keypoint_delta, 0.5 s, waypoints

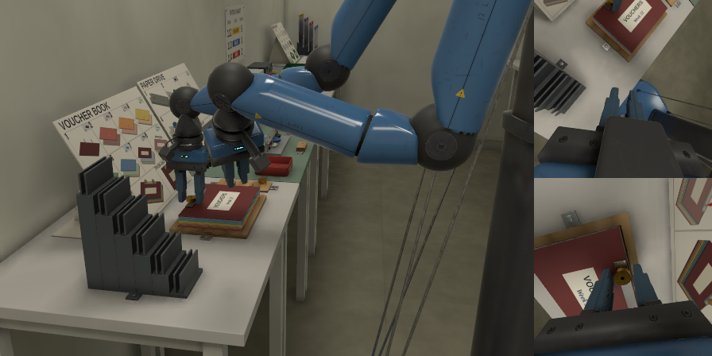R -180 473 1185, 0 100 1, -97 0 24, 33. L -58 339 950, -2 85 53, 93 -18 31, 16. Base. Camera 533, 0 34 94, 100 0 0

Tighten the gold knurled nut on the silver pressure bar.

R500500501483500551517500445 L499500501 B500500500
